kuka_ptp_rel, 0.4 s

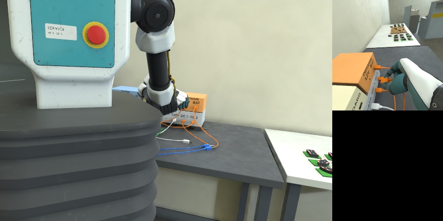R joints 25 20 69 -35 -95 145, 465 -559 150, 41 -53 -74, -79 -61 -1, 2, tips 12 35 124, 17 59 126, 7 45 62, -10 43 55, -22 42 51. Torso joints 417. Base. Camera -564 31 395, 88 -42 -23, -42 -91 6

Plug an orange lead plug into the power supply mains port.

PTP_REL {A1 -0.97, A2 -0.11, A3 1.18, A4 -0.55, A5 0.16, A6 0.36}
GRIP(0.0)
SET_thumb({thumb_x -0.7, thumb_y -7.2, thumb_z 3.8})
SET_index({index_x -1.4, index_y 6.7, index_z 4.0})
SET_middle({middle_x 0.0, middle_y 1.0, middle_z 0.0})
